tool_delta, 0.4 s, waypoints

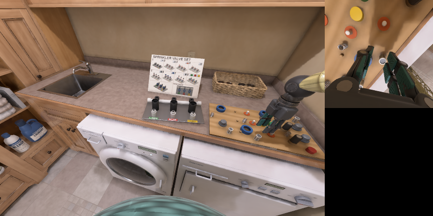R 527 461 399, 0 100 0, 2 0 -100, 36. Base. Camera 558, 0 65 76, 100 0 0

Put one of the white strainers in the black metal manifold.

R480519513500500500500 B500500500
